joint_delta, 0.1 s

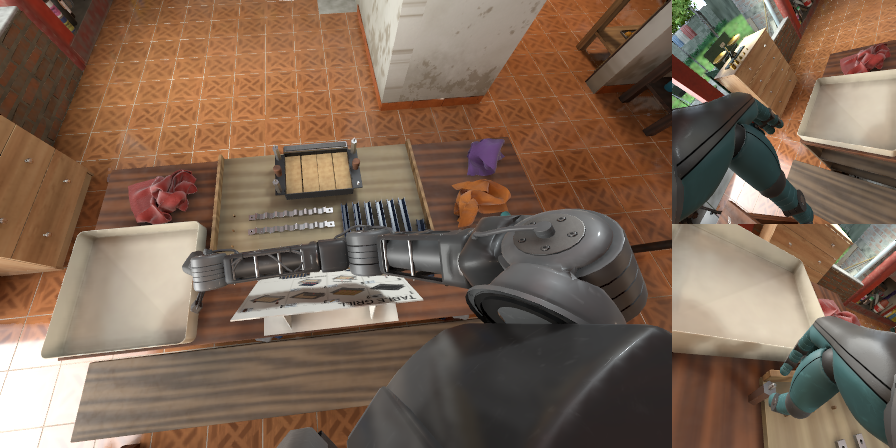R joints 33 -3 -52 69 2 -64 38, 568 94 931, -1 -1 -100, 96 27 -1, 15, tips 15 26 124, 15 68 125, 6 43 74, -10 41 66. L joints 1 66 37 120 72 -98 15, 422 476 1323, 0 0 -100, -100 0 0, 96, tips 15 12 123, 21 -106 124, 4 -106 125, -13 -107 122. Torso joints 599. Base. Head -50 68. Camera 197 -44 1658, 24 -29 -93, -77 -64 0

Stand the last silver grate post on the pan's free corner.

R507504481486507513516501t500500500i500500500m500500500r500500500 B500500500
